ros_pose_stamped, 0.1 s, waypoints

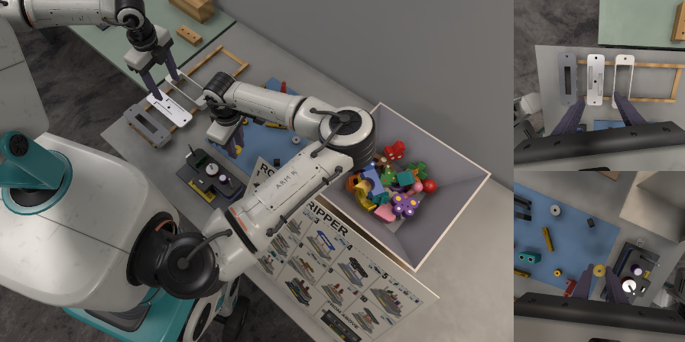R 401 -118 75, 1 0 -100, -99 13 -1, 29. L 500 139 132, 0 0 -100, 98 -18 0, 70. Base. Camera 17 -390 900, 37 21 -90, 36 -93 -7
right_pose: {position: {x: 0.4014, y: -0.1179, z: 0.0754}, orientation: {x: -0.659, y: 0.752, z: -0.001, w: 0.003}}
right_gripper: {position: 0.0286}
left_pose: {position: {x: 0.5002, y: 0.1393, z: 0.1316}, orientation: {x: 0.768, y: 0.640, z: -0.001, w: 0.000}}
left_gripper: {position: 0.0699}
base: {forward: 0.0000, left: 0.0000, turn_left: 0.000}

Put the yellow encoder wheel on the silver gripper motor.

right_pose: {position: {x: 0.3662, y: -0.1102, z: 0.1054}, orientation: {x: -0.653, y: 0.757, z: 0.001, w: -0.001}}
right_gripper: {position: 0.0003}
left_pose: {position: {x: 0.5000, y: 0.1391, z: 0.1321}, orientation: {x: 0.768, y: 0.640, z: -0.001, w: 0.000}}
base: {forward: 0.0005, left: 0.0000, turn_left: 0.001}
